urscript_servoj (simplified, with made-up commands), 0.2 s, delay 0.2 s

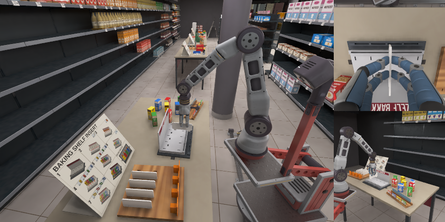R joints 29 10 127 0 43 -100, 645 -190 139, 0 0 -100, 33 94 0, 0, tips 19 -4 146, 18 9 146, -18 7 146, -18 -6 145. Torso joints 368. Base. Camera 880 684 747, -13 -86 -49, -99 16 -4
servoj([0.5013, 0.1753, 2.2195, 0.0019, 0.7522, -1.7390])
rq_move(255)
set_thumb([0.019, -0.004, 0.146])
set_index([0.018, 0.009, 0.146])
set_middle([-0.018, 0.007, 0.146])
set_ring([-0.018, -0.006, 0.145])
set_torso([0.368])
set_base([0.000, 0.000, 0.0000])

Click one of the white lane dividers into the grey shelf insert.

servoj([0.7117, 0.2721, 2.1511, -0.0107, 0.7229, -1.9181])
set_thumb([0.018, 0.027, 0.124])
set_index([0.018, -0.035, 0.110])
set_middle([-0.018, -0.035, 0.113])
set_ring([-0.018, 0.035, 0.113])
set_base([0.000, 0.000, -0.0005])
